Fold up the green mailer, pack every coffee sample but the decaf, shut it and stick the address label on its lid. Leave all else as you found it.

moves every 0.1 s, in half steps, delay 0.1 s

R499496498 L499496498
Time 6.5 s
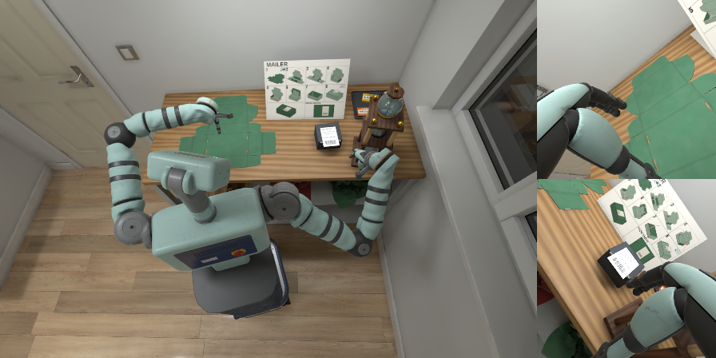C562 R571734387500600500476500597081t513490603i518589604m503590605e560732309 L431714435500600500524500403081t513510603i518411604m503411605e366666384

R499500498 L499502498
R499512498e500504494 L499514498e502504501
R498524499e500512492 L498526499e502512501
R496536499e498524493 L496538499e501524504
R498544499e494530492 L498546499e502528507
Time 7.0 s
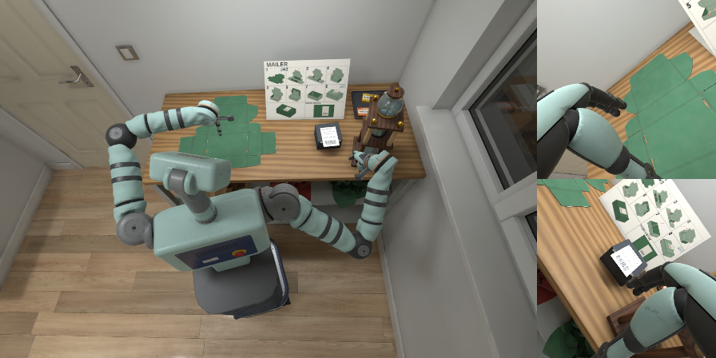C562 R571739387500600500476500597081t513490603i518589604m503590605e560733308 L431719435500600500524500403081t513510603i518411604m503411605e366667384

R498546499500500500500e493532494 L498548499498500499500e502530509
R499544498498500499500e493532496 L499546498e502532509
R499536496e495530496 L499536498e500530508
R499536498e493530496 L499536498e500530508
R499532498e494528498 L497532497e500528508
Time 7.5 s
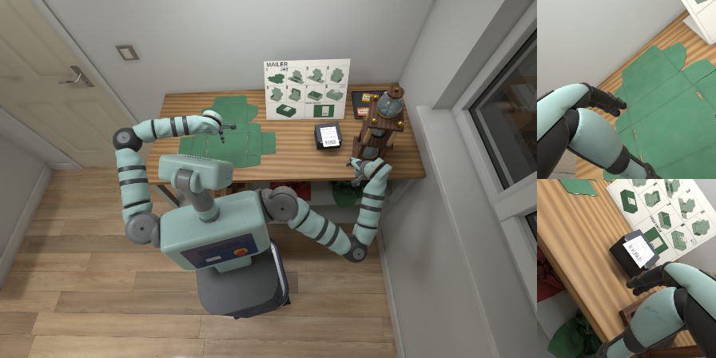C562 R571752387500600499476501597081t513490603i518589604m503590605e558742306 L431732435500600499524499403081t513510603i518411604m503411605e366676387

R499532498e494528498 L499530498e500526508
R499536498e492530498 L499536498e502530509
R499536498e492530498 L499538498e501532511
R499536498e490530497 L499536498e502530509
R499536498e490528497 L499534496e502528509
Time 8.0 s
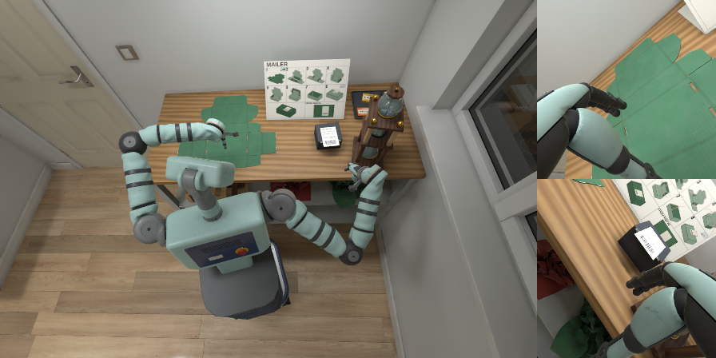C562 R571763387500600499476501597081t513490603i518589604m503590605e556750305 L431743435500600499524499403081t513510603i518411604m503411605e366684389

R499532496e490524497 L499532496e502524507
R499528496502500501500e491520495 L499526496e503520503
R499522496e490516497 L500518494502500501500e502520501
R499508496e495504496 L498504493e503506497
Re497494495 Le504494495
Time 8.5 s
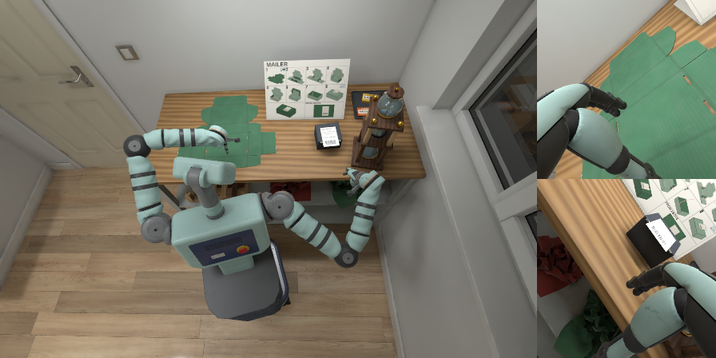C562 R571771387500600499476501597081t513490603i518589604m503590605e553756304 L431752435500600500524500403081t513510603i518411604m503411605e366691390

R499496496502500501500
hold
hold
hold
B499504497
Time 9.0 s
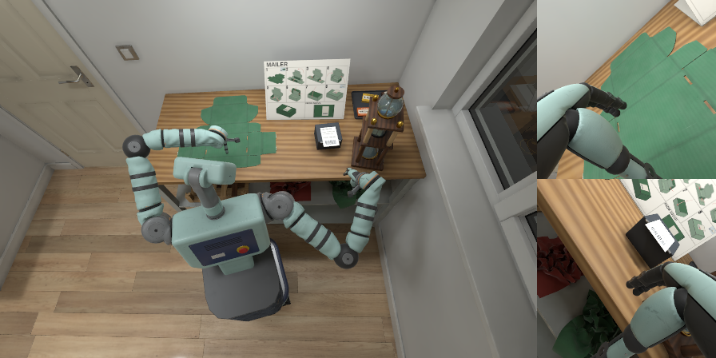C562 R571771387500600500476500597081t513490603i518589604m503590605e552755303 L431751434500600500524500403081t513510603i518411604m503411605e366690389

L499498498 B497514488
B494528476
B492541465
B491551457
R493494496 B490556453
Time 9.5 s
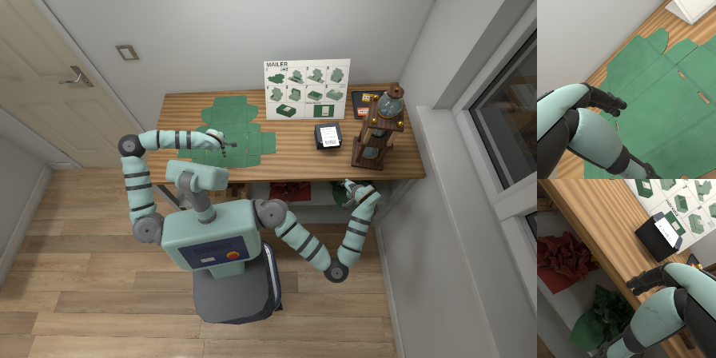C562 R564771369499600500484500599081t513490603i518589604m503590605e541755291 L428750429499600500516500401081t513510603i518411604m503411605e360689389

B489558451
B489556452
B491550457
B492541465
B494530475
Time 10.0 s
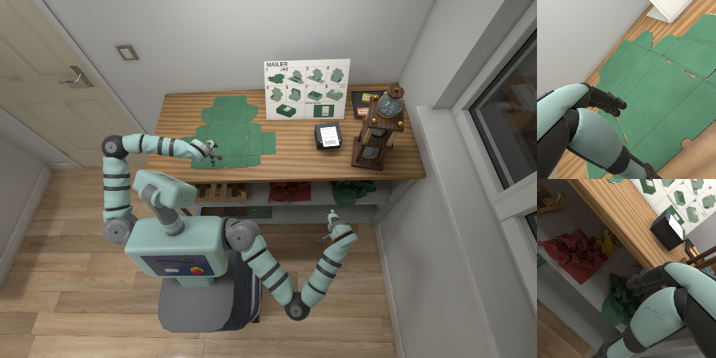C562 R542771336500600500501500600081t513490603i518589604m503590605e506755262 L419750418500600500498500400081t513510603i518411604m503411605e347690391

B497516486
hold
hold
hold
hold
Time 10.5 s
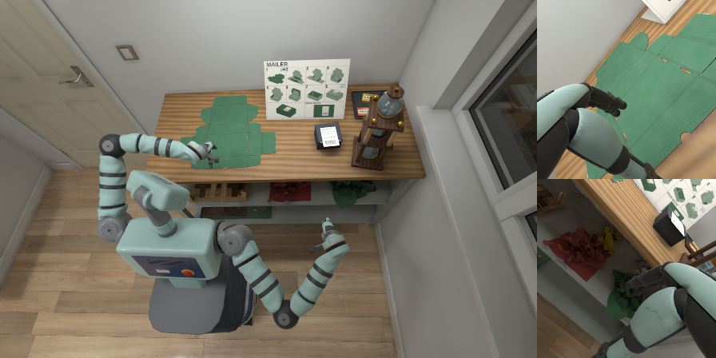C562 R538771330499600500505500600081t513490603i518589604m503590605e496755256 L418751417499600500495500400081t513510603i518411604m503411605e343690392

hold
hold
hold
hold
hold
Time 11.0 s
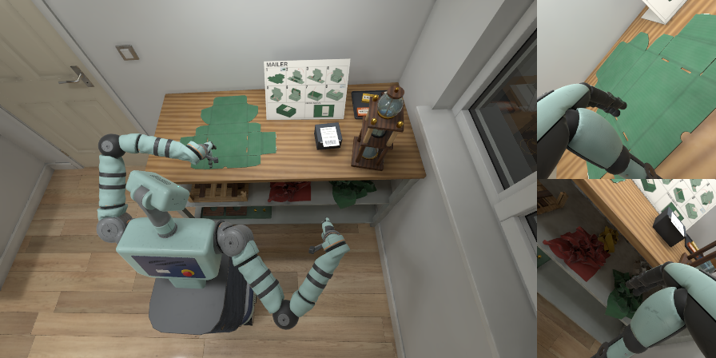C562 R538771330500600500505500600081t513490603i518589604m503590605e496755256 L418751416500600500495500400081t513510603i518411604m503411605e343690392

hold
L498496499500502500500
L505496504497508497500
L515494512494520492500
L524490527494532486500e474558536
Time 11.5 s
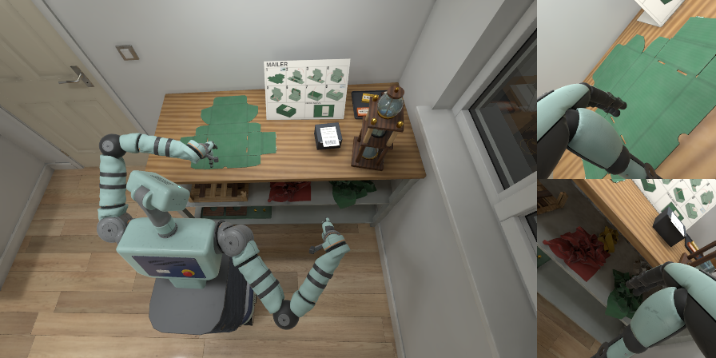C562 R538771330500600500505500600081t513490603i518589604m503590605e496755256 L419750417501600498490498401081t513510603i518411604m503411605e343691393

L523486546495540480500e461582545
Re503502503 L512482572501544475500e451598545
L489480601509544474500e439614539
L455484627522536473500e434624530
L419500646531526477500e427628515
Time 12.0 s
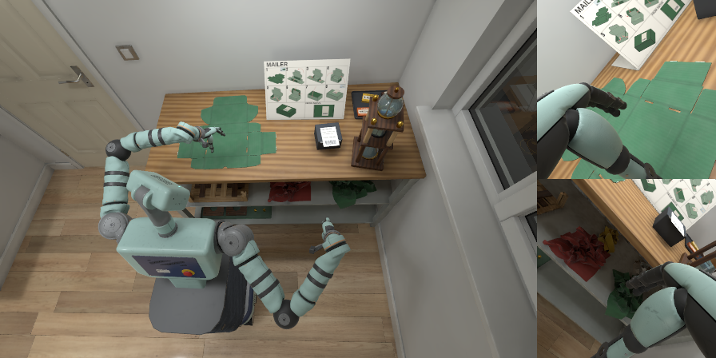C562 R538771330500600500505500600081t513490603i518589604m503590605e496756256 L422747437519598496453505412081t513510603i518411604m503410605e331713403

L386516651535514485500e430618499
L364534641536504495500e433610488
L357544621534498503500e441594482
L369544593529494508500e452574479
L401534560521492508500e468550481
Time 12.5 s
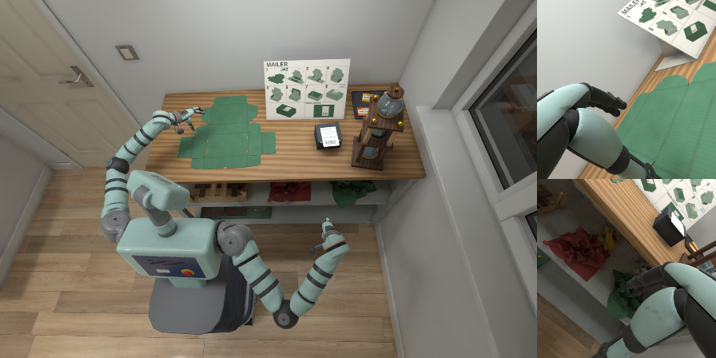C562 R538771330500600500505500600081t513490603i518589604m503590605e496756256 L389754475525594523446533422081t513510603i518411604m503410605e313742403

L443520528513494506500e482528489
L479506507e495512496
L496498501
hold
hold
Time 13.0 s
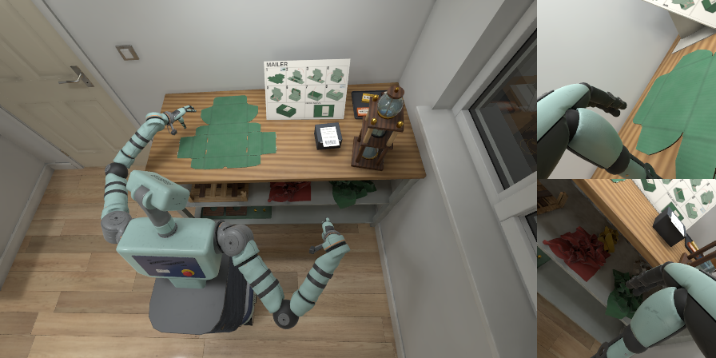C562 R538771330500600500505500600081t513490603i518589604m503590605e496756256 L379758481521593531448538423081t513510603i518411604m503410605e308750400

hold
hold
L497494495
hold
hold
L497496497
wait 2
R478492544504494501500t500505501i500495501m500495500
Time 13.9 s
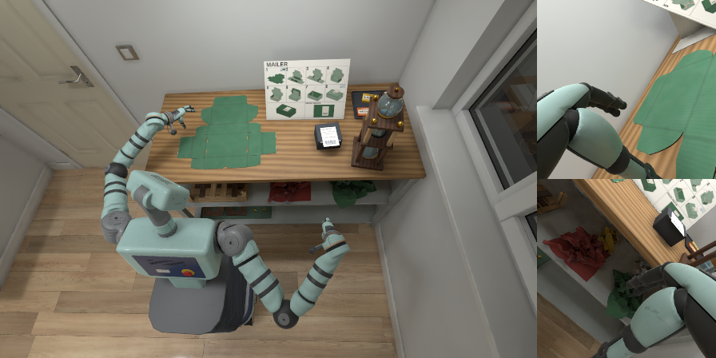C562 R538771330500600500505500600081t513490603i518589604m503590605e496756256 L378758481521593531448537423081t513510603i518411604m503410605e308749400

R457488588506488502500
R449488604508486502500t500504501i500495501m500495500
R449488604508488502500t500505500i500496500m500495500
R449486604510488503500t500506501i500497501m500499500
R449486602510486503500t500520502i500488502m500494501
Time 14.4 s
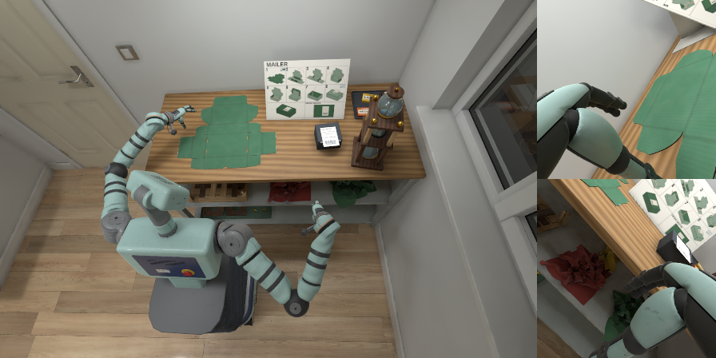C562 R528769351498600504496496600076t513495604i518583606m503584605e507759266 L379758481521593531448537423081t513510603i518411604m503410605e308749400

R449488602510486503500t500504501i500498500m500498500
R449488604510486503500t501517500i500489500m500493500
R449486604510486501500t500491498i500506498m500500499
R449486604510488501500t500501500i500499500m500498500
R449486604510488503500t499488499i500507499m500503500
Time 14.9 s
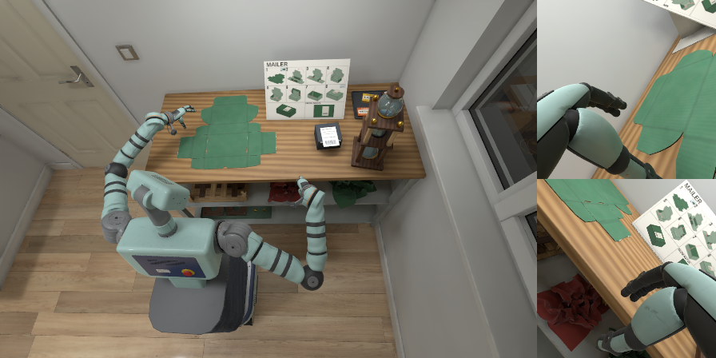C562 R515767380495599511483488598053t513510606i518573606m504578605e521759288 L379758481521593531448537423081t513510603i518411604m503410605e308749400

R449486602510486503500t500493499
R449488602510486503500
R451488605510486503500
R451486605510488503500
R449486602510488501500
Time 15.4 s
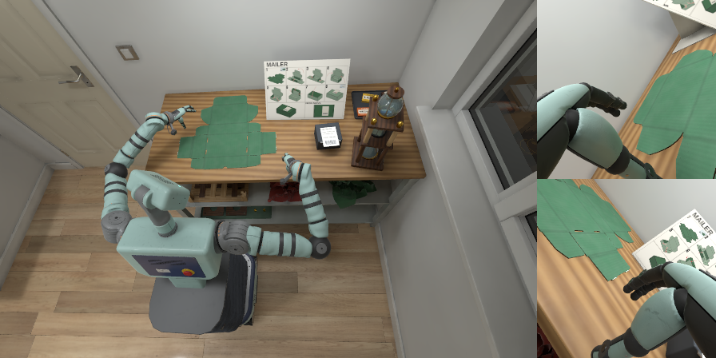C562 R501764410490598517471481594069t513499605i518580605m503581605e529752314 L378758481521593531448537423081t513510603i518411604m503410605e307749400

R449486602512486501500
R451486603512488503500
R453486603510488503500
R451486605510486503500
R448486606510486503500
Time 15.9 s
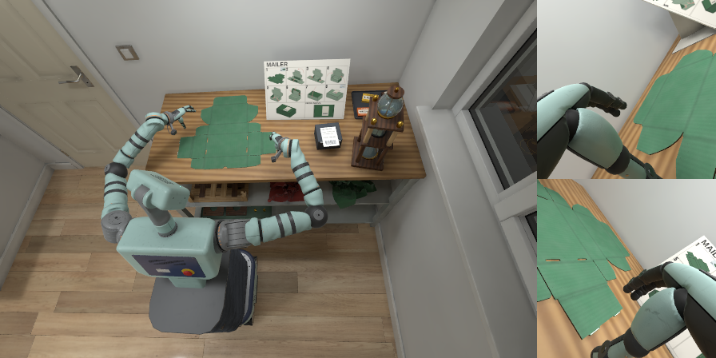C562 R488762439486596523461474588070t513498604i518580605m503581605e527746342 L378758481521593531448537423081t513510603i518411604m503410605e307749400

R446486606510486503500
R447486604512488501500
R447488604512488501500
R449488604510488501500
R451488596508488500500
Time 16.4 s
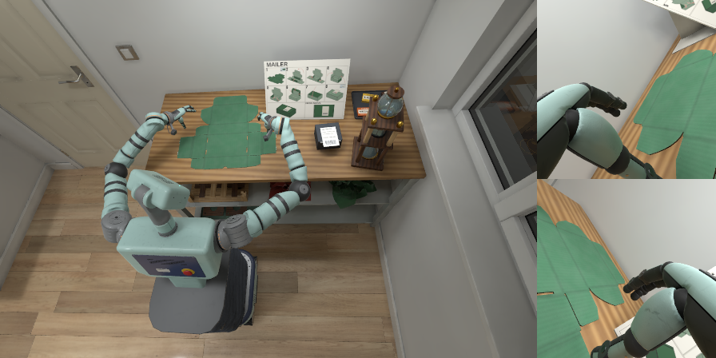C562 R474759468481594528450466580070t513498604i518580605m503581605e511751371 L378758481521593531448537423081t513510603i518411604m503410605e307749400

R467492559506492500500
hold
hold
hold
R499496498
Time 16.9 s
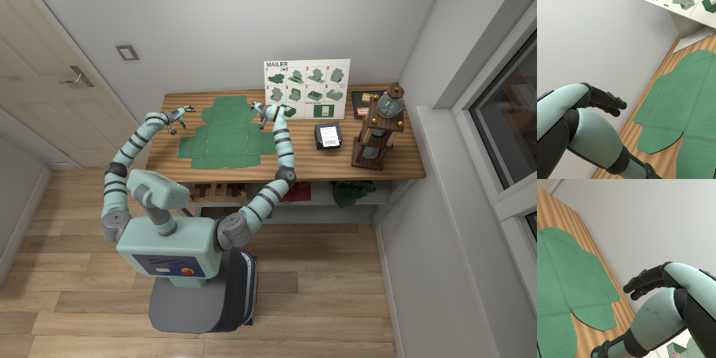C562 R467758482478593530446463575070t513498604i518580605m503581605e500748383 L378758481521593531448538423081t513510603i518411604m503410605e307749400

hold
R496496499
R497494497
hold
R499494496
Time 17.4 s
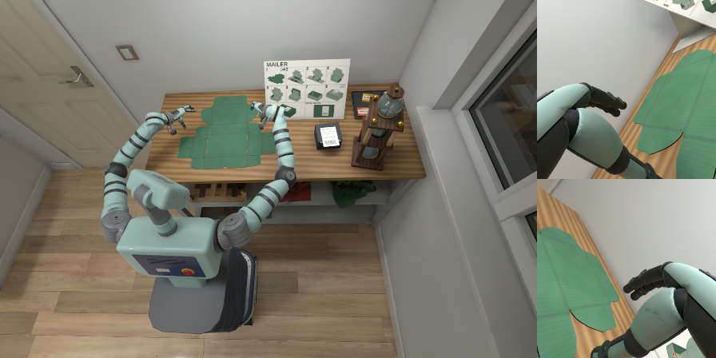C562 R467758482478593530446463575070t513498604i518580605m503581605e500748383 L378758481521593531448537423081t513510603i518411604m503410605e307749400

hold
hold
R497526512 L499526510t500495501i500505501m500505500
R495556526 L499556525
R494570531 L500568531t500496501i500505501m500505500
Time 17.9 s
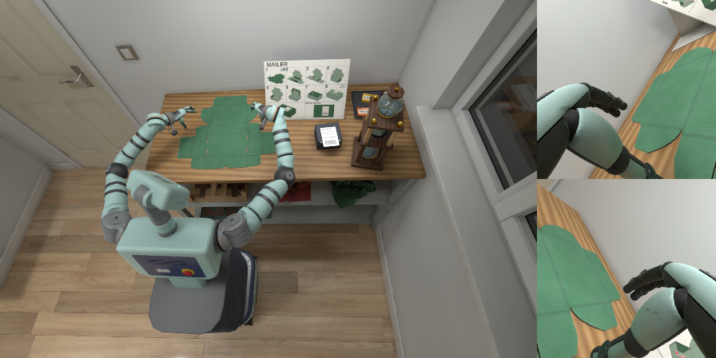C562 R467762484478593530446463575070t513498604i518580605m503581605e499749384 L378762483521593531448538423081t513508604i518414605m503413605e308750400

R495568528502500501500 L501566527t500495500i500504500m500505500
R493562517 L502562517t500494501i500503501m500502500
R496554507 L500554506t500479502i500512502m500506501
R498530499 L498530499t500496500i500503500m500502500
R499510496 L499510498t501483500i500511500m500507500
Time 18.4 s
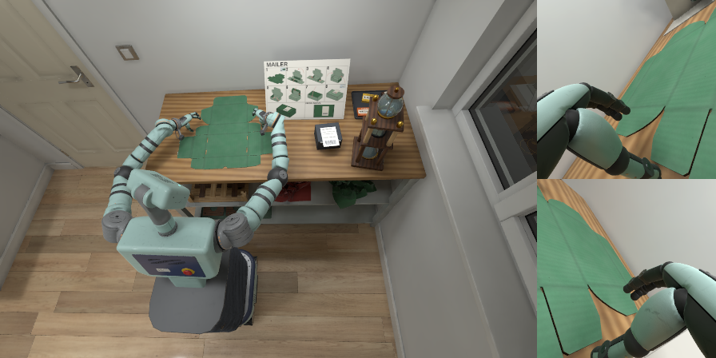C562 R466779490478593531446462575070t513498604i518580605m503581605e491756388 L379780489521593531448537423061t513495606i518423607m504419606e313759400

R497506495 L501504496t500509498i500494498m500499499
R497510495 L501510496i500494499
R497512495 L501514496m500497500
R497512495 L499514496
R497514497 L499510498
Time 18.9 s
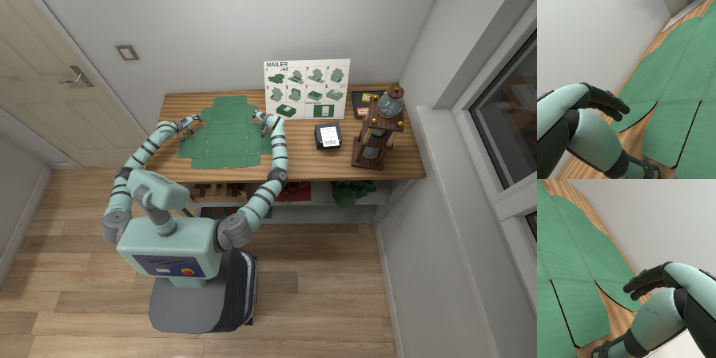C562 R466782490478593531446462575069t512499604i518580605m503581605e491757387 L379782488521593531448538424066t512498604i518420605m504419605e313761399

Lt501505500
Rt502497500 Lt501507500
R499512502t503496500 Lt501508500
R498510499 L500508500t501509499
R494504492t504496500 L505502491t502510499
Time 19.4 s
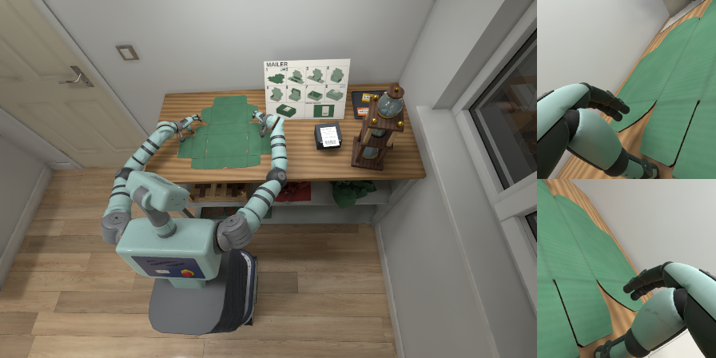C562 R466782489479593530446463575067t511500605i518580605m503581605e490757388 L379782488521593531448537423065t512497605i518419605m504419605e314761399

R489498478t504495500 L510496480t502511498
R489496456t506494500 L508494456t503512498
R495496436t507494499e546536452 L501494434t504511498
R497498427t506493499 L498496425
R497498427 L497496427t503505499
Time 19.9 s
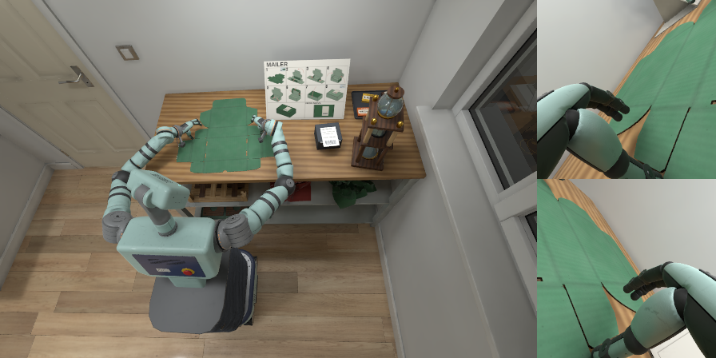C562 R464782479479593531446463575070t513498605i518580605m503581605e499762380 L380782478521593531448537423075t513507604i518419605m504419605e308763396

R497498429499498502500 L499498429t502501500
R498500431 L498498431t501499500
R498500431t501499499 L499498429t501497501
R499500429t500499499 L499498429498498499500t500496501
R499500429t500499499 L501498430t500496501
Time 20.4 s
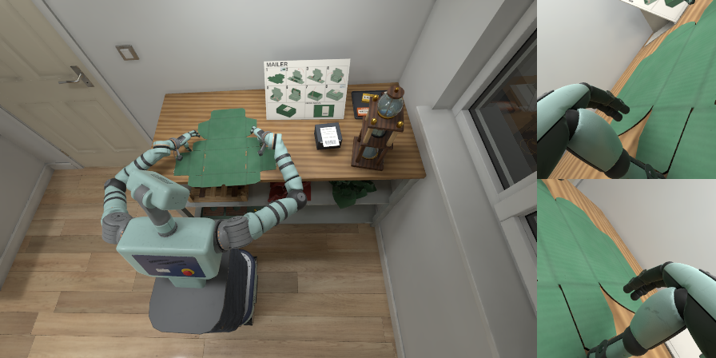C562 R464782461478593531445462575072t515496604i518580605m503581605e511766365 L380782459521593531448538423075t514507604i518419605m504419605e298768389

R498500431 L500498432500500500500t500496500
R498500437t500499500 L500498440t500496500
R498498448t500500501 L499498450
R498498462 L500500463
R499498475 L499498475
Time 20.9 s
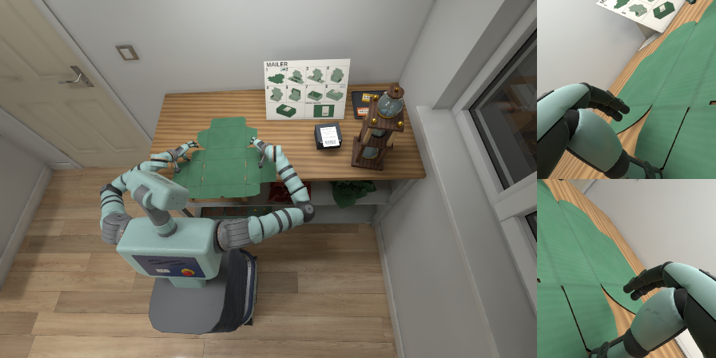C562 R464782445478593531446462575071t513497604i518580605m503581605e518766352 L380782443521593532449538423070t513501604i518419605m504419605e293771384

R501488490t501500500 L497488489
R504472499 L494470498
R504440499t500501500 L494440500t500501500
R502420494t499501500 L495420495
R500442494 L498444493
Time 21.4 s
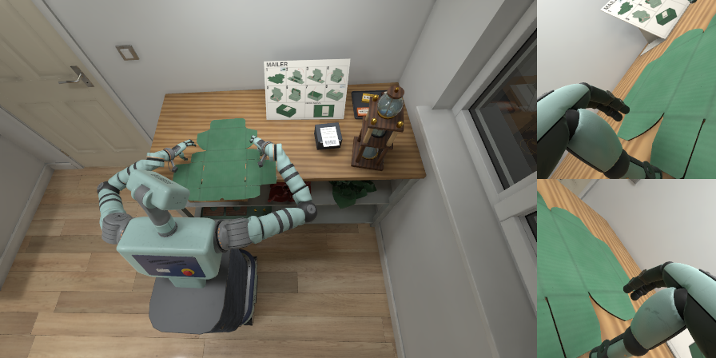C562 R465773443478593531445462575070t513497605i518580605m503581605e520763350 L379773441521593531448538423070t513502604i518419605m504419605e292767385

L499480496
R501496498
hold
L498496499
L499496498
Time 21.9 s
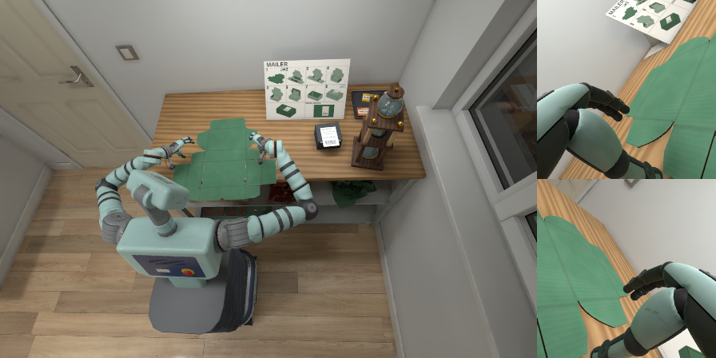C562 R465768443478593530445462575070t513498605i518580605m503581605e521759351 L379768441521593531448537423070t513502604i518419605m504419605e292762387

hold
hold
hold
B496501505
R499496496 B485502519
B471503537
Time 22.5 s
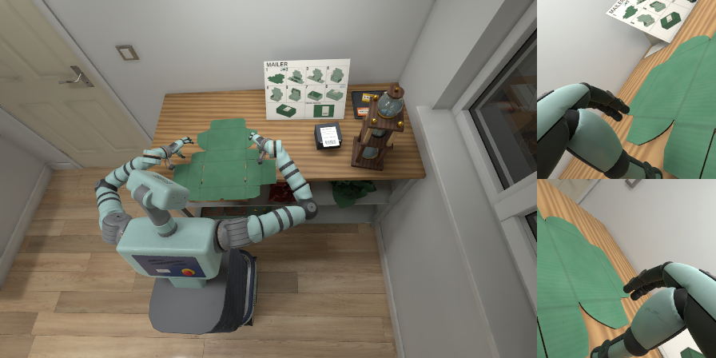C562 R463769443477593530445463574070t513498605i518580605m503581605e521759351 L377769440520593531449537422070t513502604i518419605m504419605e291762386

B461504550
B457505554
B460505550
B470503539
B485501520
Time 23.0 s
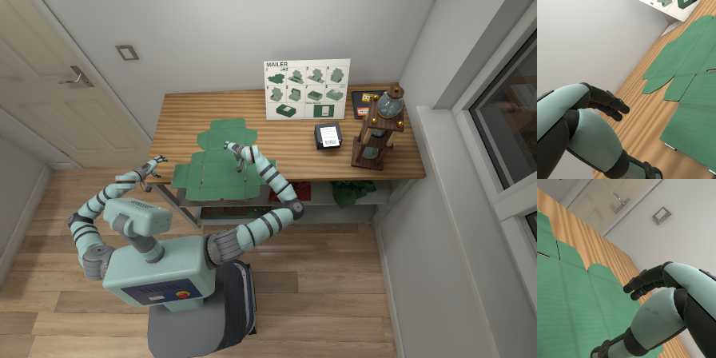C562 R433767430473593526432462563070t513498605i518580605m503581605e508759353 L349767412515592535464538415070t513502604i518419605m504419605e275762347

hold
hold
hold
hold
hold
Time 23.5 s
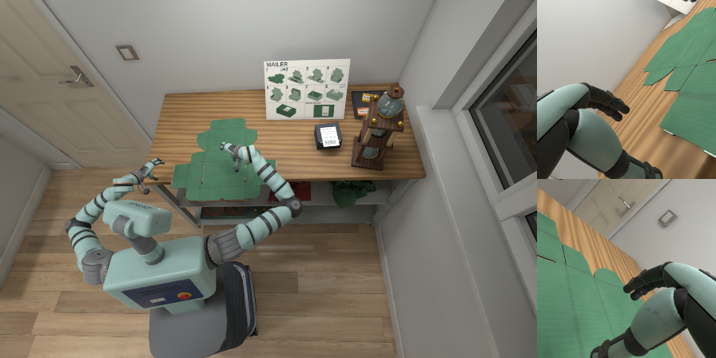C562 R431769431472593525431463562070t513498605i518580605m503581605e505759353 L347769411514593535466537414070t513502604i518419605m504419605e273762339

hold
hold
R499500502
hold
R501496496i500499500m500499500 L501496496t500498500i500501500m500501500
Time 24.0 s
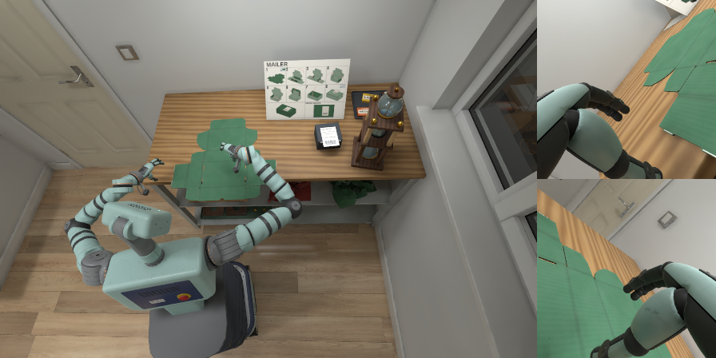C562 R431768431472593525431462562070t513498605i518580605m503581605e505759353 L347768410514593535466537414070t513502604i518419605m504419605e273762339

R529500502509488505500t500506500i500493500m500493500 L533498494495496488500t500494500i500505500m500505500
R567508514520470510500t500511500i500488500m500488500 L576504494487492472500
R593512523525460515500i500489500m500489500 L605506493483492464500i500504500m500505500
R599514525527458516500t500508500i500495500m500495500 L612506493483492462500t500492500i500504500
R595512524529458514500t500503500i500497500m500497500 L608506492483490462500t499499500i500501500m500501500
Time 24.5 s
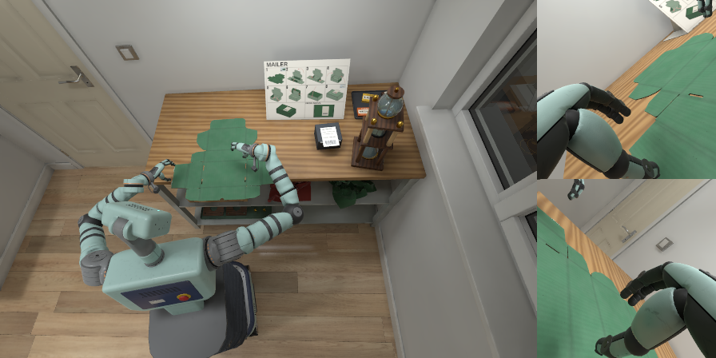C562 R446770434458586530423449538049t513507605i518569605m504570605e506764349 L365770409531591527478534409060t513496604i518424605m504425605e282767346

R592510521529460514500t500503500i500499500 L604508491483490462500i500501500
R576508517525466513500t500505499i500494499m500496499 L605506489484490460500
R555510513518474509500t500499500i500499500m500499500 L606506490484490460500t500502500
R531520506511484505500t500500499i500501500 L606508492483490462500
R512534501506492502500t500499500 L606508492483490462500
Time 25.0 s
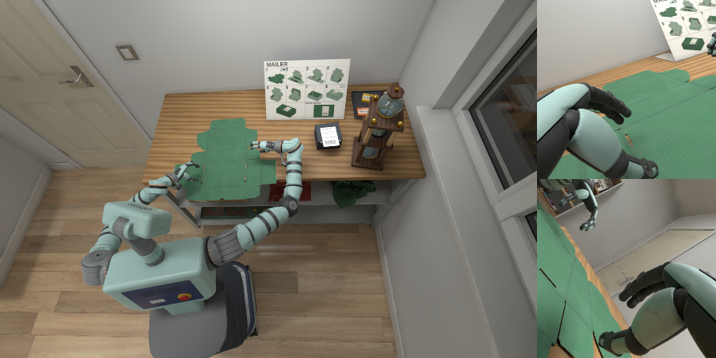C562 R466774440438572531425434501042t513511604i518565605m504567605e501764357 L396772407560578517498523403058t512496604i518426605m504425605e306779353

R501530498 L594510490487492465500e577530492
L573512491491494473500e546510500
L545522494495496482500e513496506
L519536497496498491500e493494504
L505528497e487494501
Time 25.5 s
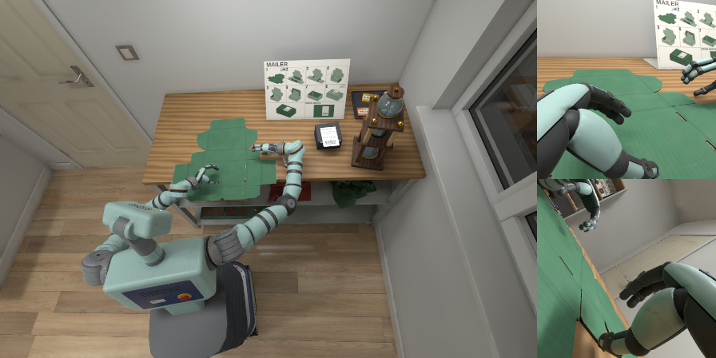C562 R467779440437571531425434498044t513511604i518568605m504567605e499765359 L418777406577562514509511401058t513496604i518426605m504425605e323784353

L499510498e494496500
Le498498501
hold
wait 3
L496496499
hold
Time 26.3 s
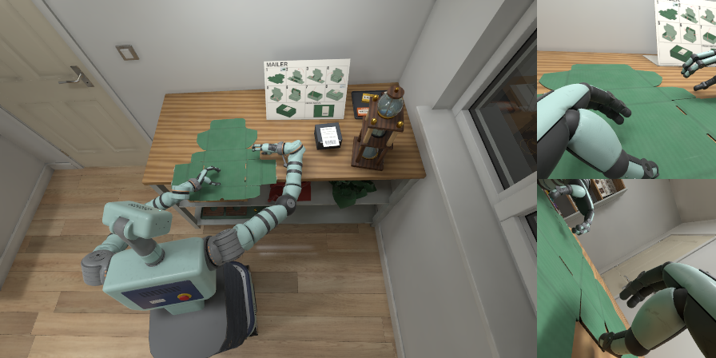C562 R467779440437571531425434498044t513511604i518568605m504567605e499765359 L418780406577562514509511401058t513496604i518426605m504425605e321784353

hold
L498512501
L497528503
L498528501501500498500
L498520499502500499500
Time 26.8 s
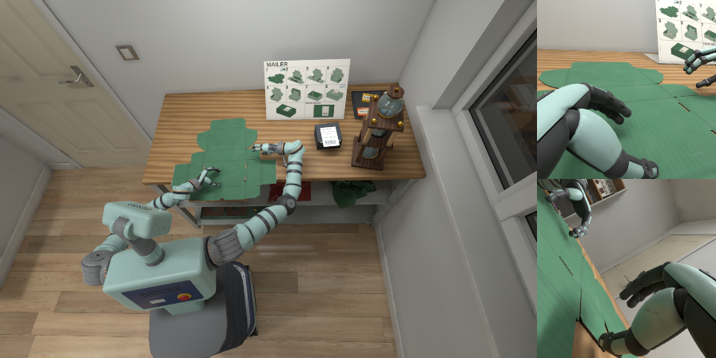C562 R467779440437571531425434498044t513511604i518568605m504567605e499765359 L418783407577562514509511401058t513496604i518426605m504425605e320785352

L499510496515500500500
L500508494527500501500
L502506494533500501500t495500500e494520484
L501506496533498501500t493501500m498501500
L502506494533498501500
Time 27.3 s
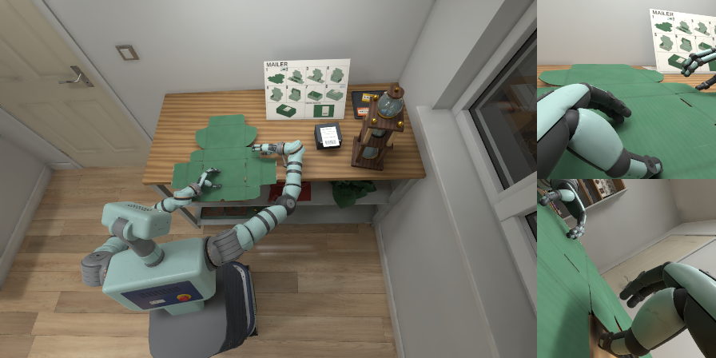C562 R467779440437571531425434498044t513511604i518568605m504567605e499765359 L417785406578558523508528404058t517496604i518426605m505425605e319789348

R496496499 L501506496532500503500t491501500
R486498498 L502506499520500501500t491501500m498501500
R475498499 L502508501506498502500t490501500
R473498501501502498500 L501508504487498501500t489501499
R473498501t500502500i500497500 L502508509475498501500t488502499m499502500e504482518
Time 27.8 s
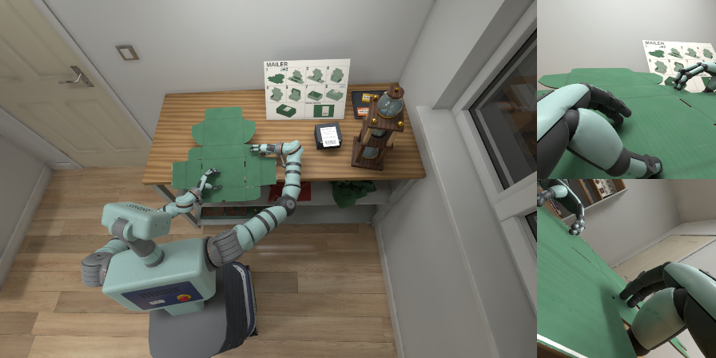C562 R464779440437571531425434498044t513511604i518568605m504568605e498766359 L417785405578553535508546412057t517495605i518426605m503424605e318793344

R477494500502502494500t500507500i500496500m500498500 L502510509468498502500t487502499
R484490500503504488500t500509499i500494499m500497499e502506494 L500512508468500502500t486502499m498503501
R484488500502502484500t501510499i500495499m500496499 L500516506466500501500t485502499m498503501
R481486501498498479500t501510498i500494499m500495499 L500518506468498502500t484503498
R481484501495496474500t501510499i500494500m500495500 L501518504481500501500t483503498
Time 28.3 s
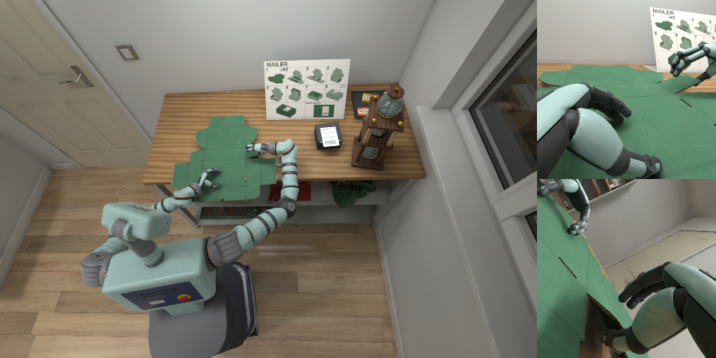C562 R459778440444576534419441499034t512517604i518562604m504565605e499767357 L417785406578560519508520402057t517495605i518426605m504424605e319788349

R481484501495496472500t501509499i500494500m500495500 L501516502493500502500t482503498m497504501
R484486500493498471500t501510498i500494499m500495499 Lt482503498
R484488500493498471500t501510497i500494498m500495499 Lt481502497
R482488499495498472500t501510497i500494498m500495499 Lt480502497m496504501
R481490501497498474500m500496500
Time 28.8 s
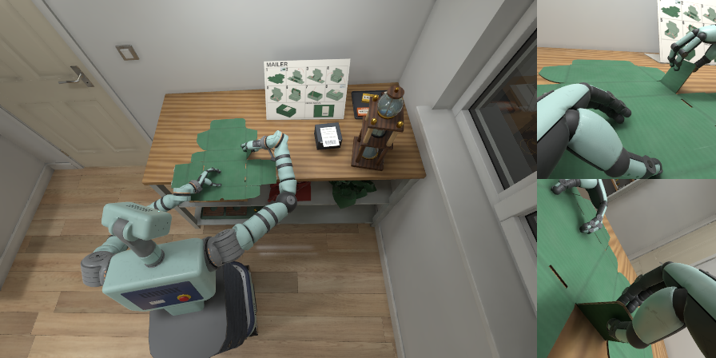C562 R455776440466590528407464499015t514528602i518553603m504557604e499758361 L417785407578561515509512401058t517496605i518426605m505425605e320787351

R483492502497498474500t500508498i500496500m500497500 Lt479502497
R482492499497500472500t500505499m500497500 Lt479502497m496504501
R482494499498500470500t500508497i500495499m500496499 Lt479502497
R484496500500500471500t501507497 Lt478502497
R485496500500500471500t501510496i499493498m500495499 Lt478502496
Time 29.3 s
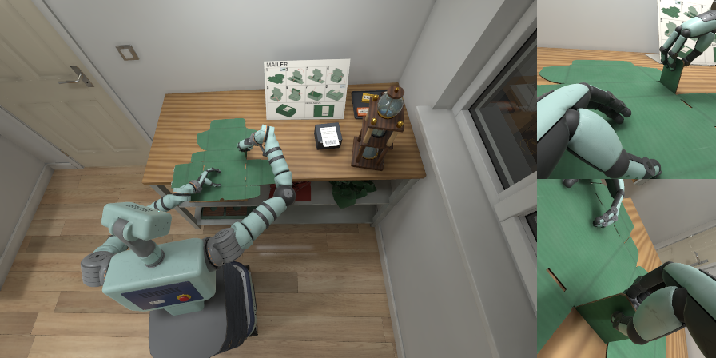C562 R451775440490596525400490499002t514535601i518548603m504552603e498751365 L417785407578560515509512401058t515496604i518426605m504425605e320787351

R485496500500500471500t501510496i499492497 Lm496504501
R484498500500498469500t501512495i499491497m500496499 Lt477502496
R484500500500500471500t501513494i500489496m500496499 Lt477501496
R490498499501500482500t502515494m500495499
Rt502515493i500488495 Lm497505501
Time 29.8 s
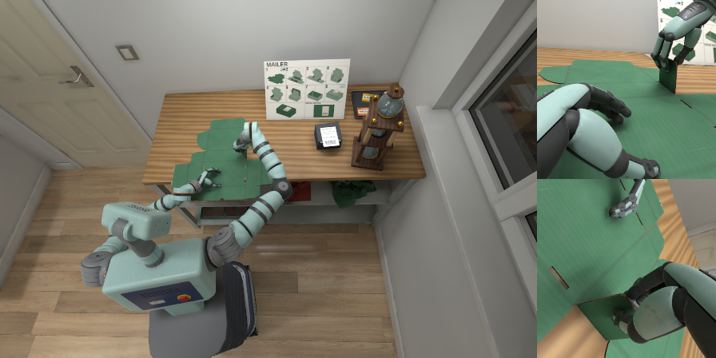C562 R448775440518595525402518499000t514537601i517547603m504548603e494744369 L417785407578560515510512401058t514496604i518426605m503425605e320787351

Rt502516493i499487495m500495498 Lt477501496
Rt502517492m500494498
Lt476501496m497505501
Rt502518491i499486494
R499500502 Lt476501495
R501502504
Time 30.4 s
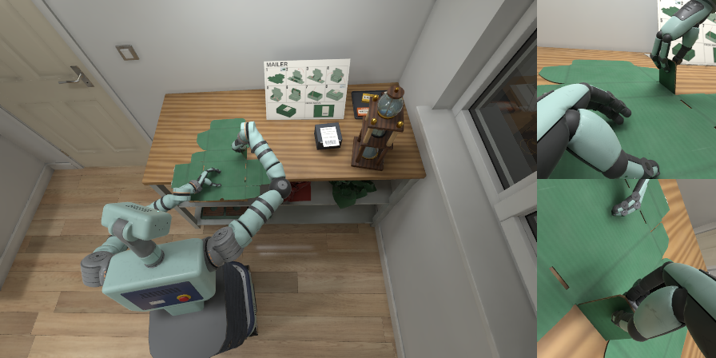C562 R448775440520595526402521499000t514537602i516547604m503547604e494744370 L417785407578560515509512401058t514496605i518426605m503425606e320787351

Lt477502495
hold
Lt479502496m498506500
hold
R499500498499504498500
R495496482500516494500 Lt479501496m498507500
R491492466500526492500
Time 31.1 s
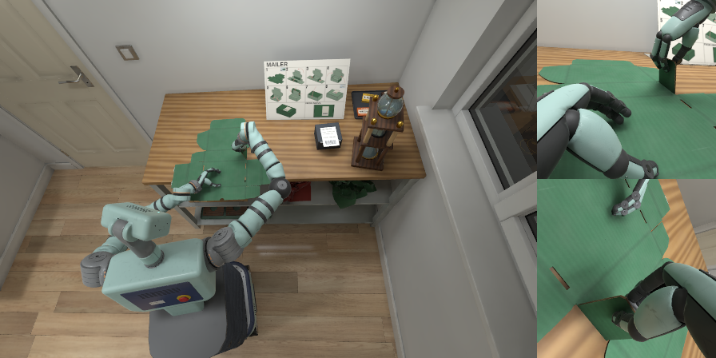C562 R448775440521595525402522500000t513537602i515546604m503547604e494744370 L417785407578560514509511401058t513496604i518426605m503425606e320787351

R488494459500532494500 Lt479499497
R488500459499534498500 Lm497505500
R491506464497534503500i502486494m501493497 Lt481495497m496503500
R492512469497534510500 Lt484493497m496501500
R491518471498532514500 Lt485492497m495501500
